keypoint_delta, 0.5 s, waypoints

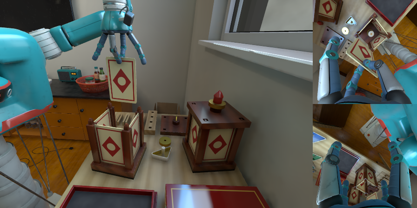R -376 85 254, 0 100 0, 25 0 97, 126, tips 0 -73 123, 72 0 123, 0 72 123, -72 0 123. L -111 76 467, 0 100 1, -21 1 -98, 0, tips 0 4 122, 76 0 122, 0 -6 122, -84 0 118. Base. Camera 427, 1 43 90, 100 -2 0

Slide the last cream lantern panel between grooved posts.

R500500500 L500512499499501501499501500t500481486i500500500m500529476r498500499
